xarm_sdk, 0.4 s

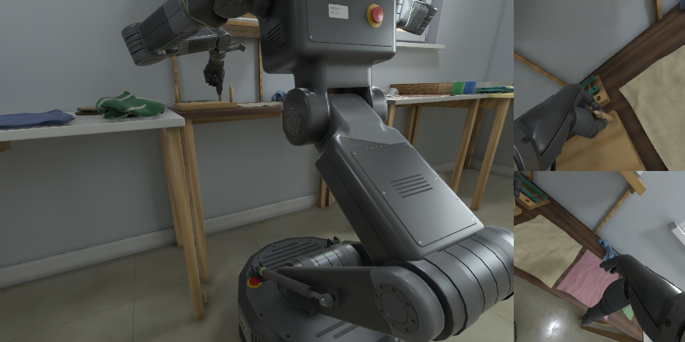R 399 -262 983, 0 0 -100, 100 0 0, 96, tips 15 -12 123, 21 106 124, 4 106 125, -13 107 122, -28 104 102. L 577 110 845, 5 -1 -100, -100 1 -5, 1, tips 15 -34 124, 16 -56 125, 6 -45 62, -10 -43 56, -22 -41 51. Base. Camera -506 430 848, 86 -39 -32, -42 -91 -3
right.set_servo_cartesian([398.6, -262.2, 983.5, -180.0, 0.0, 90.0])
right.set_gripper_position(850)
right.move_thumb(14.9, -12.0, 123.1)
right.move_index(21.1, 105.6, 124.2)
right.move_middle(3.9, 106.3, 125.3)
right.move_ring(-12.5, 106.7, 121.6)
right.move_little(-28.2, 104.3, 102.2)
left.set_servo_cartesian([576.8, 110.5, 844.9, -177.1, -0.5, -90.4])
left.set_gripper_position(9)
left.move_thumb(15.2, -34.5, 123.7)
left.move_index(16.2, -55.6, 124.6)
left.move_middle(6.4, -45.4, 62.5)
left.move_ring(-10.1, -42.7, 56.0)
left.move_little(-22.4, -41.5, 50.7)
base.move(0.0, 0.0, 0.0)

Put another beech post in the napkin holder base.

right.set_servo_cartesian([399.6, -262.2, 983.0, -180.0, 0.0, 90.0])
left.set_servo_cartesian([575.9, 110.8, 839.2, -177.9, -0.3, -90.4])
left.set_gripper_position(0)
left.move_thumb(17.0, -50.5, 118.1)
left.move_index(19.1, -39.5, 118.4)
left.move_middle(6.3, -45.5, 62.4)
left.move_ring(-10.2, -42.9, 55.9)
left.move_little(-22.1, -41.5, 50.6)
base.move(-0.1, 0.0, 0.0)
